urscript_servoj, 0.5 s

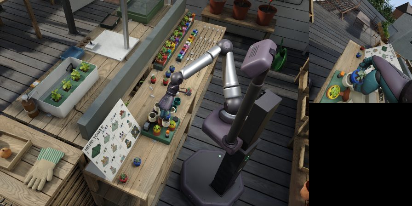R joints 28 52 88 115 -33 41 -37, 316 307 246, 0 0 -100, -26 97 0, 40, tips 15 17 124, 24 72 126, 6 73 125, -10 42 56, -22 41 51. Torso joints 704. Base. Camera -344 1018 1461, 48 -44 -75, -65 -76 3
servoj([0.4919, 0.9104, 1.5292, 2.0025, -0.5779, 0.7180, -0.6495])
rq_move(148)
set_thumb([0.015, 0.017, 0.124])
set_index([0.024, 0.072, 0.126])
set_middle([0.006, 0.073, 0.125])
set_ring([-0.010, 0.042, 0.056])
set_little([-0.022, 0.041, 0.051])
set_torso([0.704])
set_base([0.000, 0.000, 0.0000])

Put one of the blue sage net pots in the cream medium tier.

servoj([0.4456, 0.9601, 1.4367, 2.0152, -0.6118, 0.6607, -0.6613])
rq_move(188)
set_thumb([0.016, 0.029, 0.123])
set_index([0.023, 0.066, 0.125])
set_middle([0.006, 0.066, 0.124])
set_ring([-0.011, 0.042, 0.057])
set_little([-0.021, 0.041, 0.051])
